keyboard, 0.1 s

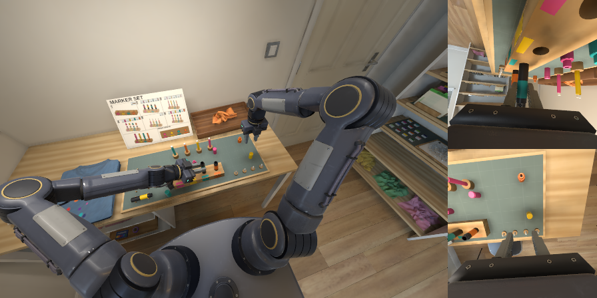R 134 556 487, 0 100 0, 96 0 28, 40. L -108 646 382, 72 50 48, -55 1 83, 21. Base. Camera 757, 0 79 61, 100 0 0

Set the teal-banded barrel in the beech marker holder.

L> f2 x4
